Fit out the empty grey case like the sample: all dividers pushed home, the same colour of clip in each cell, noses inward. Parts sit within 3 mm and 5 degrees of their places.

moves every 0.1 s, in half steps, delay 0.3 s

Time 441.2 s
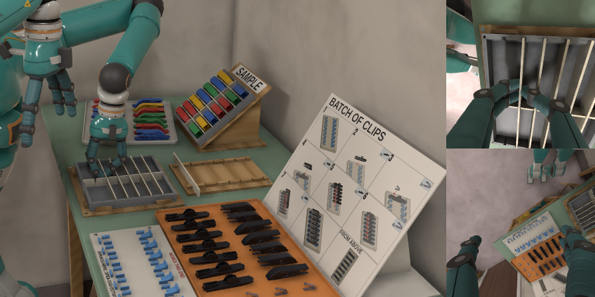C524 R433612522500600501522499597126t500425646i512574647m488574647e386585472 L441682621489599496594512533000t500507644i512493646m488493646e457597692

hold
Lt500484491i500514493m500513493
Lt500497499i500503499m500502499
Lt500501500i500499500m500499500
Lt500502500i500498500m500498500
Lt500503500i500497500m500497500
hold
Lt500502500
hold
L500498500
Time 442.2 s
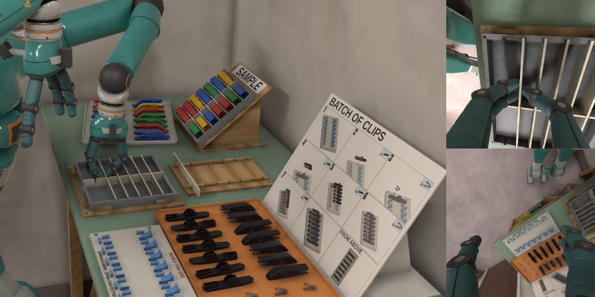C524 R433612521500600501522499597126t500425646i512574647m488574647e386585472 L441682621489599496594512533003t500510645i512490646m488490646e457597692

L500492500t500502500
L504484501
L509474502t500501500i500499500
L520468507t500501501m500499500
L544474516i500499500
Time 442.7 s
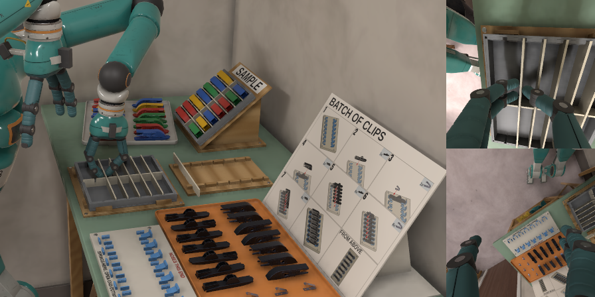C524 R433612521500600501522499597126t500425646i512574647m488574647e386585472 L441681621489599496594512533006t500512645i512489647m488489646e457597692

L569482524i500499500
L586490529501500498500
L595496531
L598498533e492502512
L598496533500502497500e496500505
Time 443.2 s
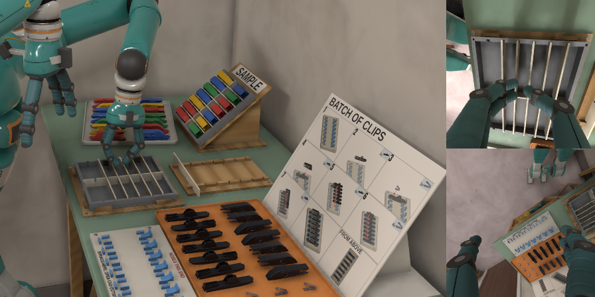C524 R433612522500600501522499597126t500425646i512574647m488574647e386585472 L452674625489599496594512533008t500513645i512488647m488488646e453595698

L596496532e501502498
L586502529
L567510523
L542516515
L520514507
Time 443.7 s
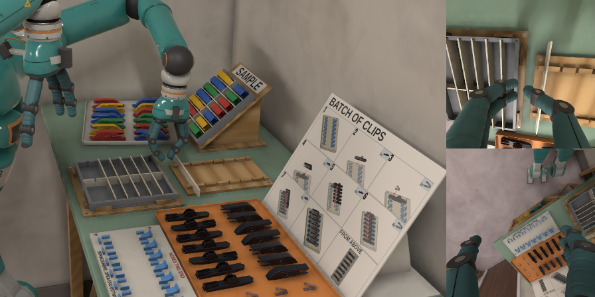C524 R433612522500600501522499597126t500425646i512574647m488574647e386585472 L479673634490599496594511533008t500513645i512488647m488488646e452596701

L504510501
L500506500
hold
hold
L500506500
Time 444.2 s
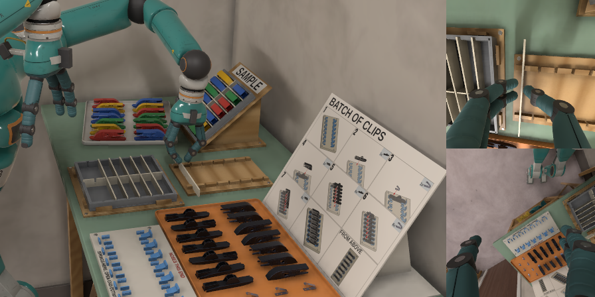C524 R433612521500600501522499597126t500425646i512574647m488574647e386585472 L487677637491599496594510532008t500513645i512488647m488488646e453598700

L499514502
L499520502
L499520502501500498500
L500516500
L500512500
hold
